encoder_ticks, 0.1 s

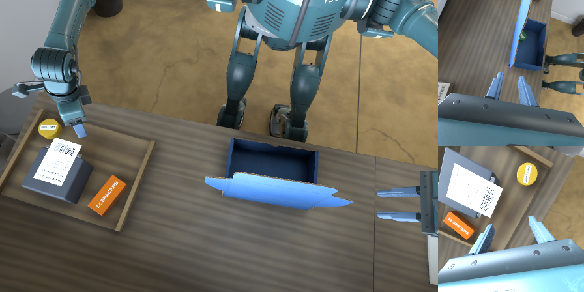R joints 118 67 -113 79 -90 91 -115, 493 -506 126, 11 -15 -98, -83 -56 0, 73. L joints 106 35 -90 49 128 -96 -68, 584 220 223, -2 -57 -82, -100 -1 4, 32. Torso joints 243. Base. Camera 758 -103 828, -35 -5 -93, -19 98 2
3396,2813,767,2948,1023,3086,742,73,3257,2448,1022,2606,3508,955,1279,32,243,0,0,2048

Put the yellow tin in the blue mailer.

3389,2803,755,2828,1018,3081,708,77,3256,2448,1021,2606,3508,955,1279,32,243,0,0,2048
